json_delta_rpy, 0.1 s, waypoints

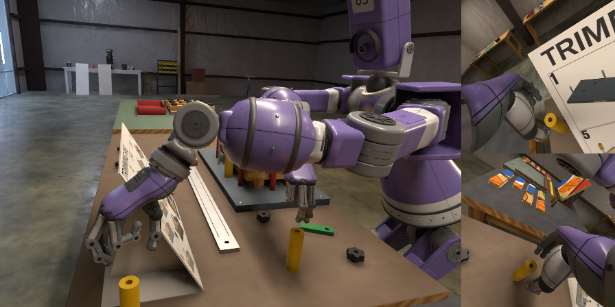R 364 279 140, -1 -1 -100, -1 100 -1, 53, tips 15 13 124, 23 81 125, 7 81 125, -10 40 66. L 684 477 156, 0 0 -100, -88 -48 0, 53, tips 15 -13 124, 24 -81 125, 6 -81 125, -10 -40 66. Base. Camera 551 912 450, -4 -96 -28, -100 2 6

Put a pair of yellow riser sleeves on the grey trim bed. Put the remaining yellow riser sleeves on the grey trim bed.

{"right": {"position": {"x": 2.2, "y": 17.6, "z": -14.6}, "rotation": {"roll": 0.2, "pitch": -0.4, "yaw": -0.3}, "thumb": {"thumb_x": 0.1, "thumb_y": 0.5, "thumb_z": 0.0}, "index": {"index_x": -0.1, "index_y": -1.1, "index_z": 0.0}, "middle": {"middle_x": 0.0, "middle_y": 0.2, "middle_z": 0.0}, "ring": {"ring_x": 0.0, "ring_y": 0.0, "ring_z": 0.1}}, "left": {"position": {"x": 2.7, "y": 3.5, "z": -30.4}, "rotation": {"roll": 0.3, "pitch": -0.4, "yaw": 1.0}, "thumb": {"thumb_x": 0.1, "thumb_y": 0.2, "thumb_z": 0.0}, "index": {"index_x": 0.0, "index_y": -0.2, "index_z": 0.0}, "middle": {"middle_x": 0.0, "middle_y": 0.7, "middle_z": 0.0}, "ring": {"ring_x": 0.0, "ring_y": -0.8, "ring_z": -0.4}}, "base": {"forward": -0.1, "left": 0.1, "turn_left": 0.0}}
